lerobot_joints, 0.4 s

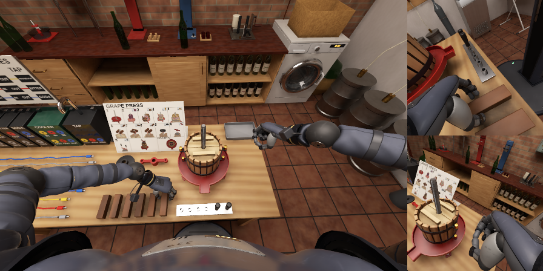R joints 75 75 -101 125 57 -30 56, 437 -198 323, -10 38 -92, 97 26 0, 0, tips 17 40 106, 19 51 107, 6 44 68, -10 41 61, -21 40 55. L joints 44 46 -102 84 104 -34 -67, 311 191 32, -22 9 -97, -2 100 9, 39, tips 15 -20 125, 23 -75 125, 6 -74 126, -10 -40 66, -21 -40 59. Torso joints 870. Base. Head 0 55. Camera 122 0 830, 57 0 -82, 0 -100 0
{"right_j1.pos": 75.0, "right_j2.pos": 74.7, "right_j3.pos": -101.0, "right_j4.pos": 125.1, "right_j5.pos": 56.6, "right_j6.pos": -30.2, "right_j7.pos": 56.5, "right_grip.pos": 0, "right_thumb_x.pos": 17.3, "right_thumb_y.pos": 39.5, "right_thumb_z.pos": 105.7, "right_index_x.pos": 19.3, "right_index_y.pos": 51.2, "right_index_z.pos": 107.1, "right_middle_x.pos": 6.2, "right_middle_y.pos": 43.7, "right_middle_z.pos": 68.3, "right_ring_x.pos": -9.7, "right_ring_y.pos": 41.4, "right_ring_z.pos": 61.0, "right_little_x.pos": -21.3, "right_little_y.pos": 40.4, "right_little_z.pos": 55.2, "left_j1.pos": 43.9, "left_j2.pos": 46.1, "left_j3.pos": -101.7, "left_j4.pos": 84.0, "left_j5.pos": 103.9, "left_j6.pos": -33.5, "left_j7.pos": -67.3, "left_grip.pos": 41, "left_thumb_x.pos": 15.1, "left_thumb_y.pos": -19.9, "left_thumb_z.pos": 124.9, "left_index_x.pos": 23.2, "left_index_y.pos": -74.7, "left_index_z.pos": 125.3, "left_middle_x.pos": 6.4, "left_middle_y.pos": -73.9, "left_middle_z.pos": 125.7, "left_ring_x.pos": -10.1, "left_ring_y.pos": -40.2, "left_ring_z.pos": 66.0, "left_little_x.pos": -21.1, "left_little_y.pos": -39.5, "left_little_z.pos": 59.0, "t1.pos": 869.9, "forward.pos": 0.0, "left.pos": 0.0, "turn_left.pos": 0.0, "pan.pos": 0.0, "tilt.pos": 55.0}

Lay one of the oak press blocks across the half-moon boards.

{"right_j1.pos": 75.0, "right_j2.pos": 74.7, "right_j3.pos": -101.0, "right_j4.pos": 125.0, "right_j5.pos": 56.7, "right_j6.pos": -30.1, "right_j7.pos": 56.4, "right_grip.pos": 0, "right_thumb_x.pos": 17.5, "right_thumb_y.pos": 40.6, "right_thumb_z.pos": 105.1, "right_index_x.pos": 19.5, "right_index_y.pos": 49.4, "right_index_z.pos": 106.7, "right_middle_x.pos": 6.2, "right_middle_y.pos": 43.8, "right_middle_z.pos": 68.3, "right_ring_x.pos": -9.8, "right_ring_y.pos": 41.6, "right_ring_z.pos": 61.4, "right_little_x.pos": -21.0, "right_little_y.pos": 40.4, "right_little_z.pos": 55.3, "left_j1.pos": 42.5, "left_j2.pos": 44.9, "left_j3.pos": -100.8, "left_j4.pos": 81.6, "left_j5.pos": 104.7, "left_j6.pos": -33.4, "left_j7.pos": -69.3, "left_grip.pos": 13, "left_thumb_x.pos": 15.1, "left_thumb_y.pos": -26.2, "left_thumb_z.pos": 123.9, "left_index_x.pos": 23.2, "left_index_y.pos": -65.9, "left_index_z.pos": 125.3, "left_middle_x.pos": 6.4, "left_middle_y.pos": -63.5, "left_middle_z.pos": 124.7, "left_ring_x.pos": -10.1, "left_ring_y.pos": -40.3, "left_ring_z.pos": 65.2, "left_little_x.pos": -20.8, "left_little_y.pos": -39.6, "left_little_z.pos": 59.2, "t1.pos": 869.9, "forward.pos": 0.0, "left.pos": 0.0, "turn_left.pos": 0.0, "pan.pos": 0.0, "tilt.pos": 55.0}
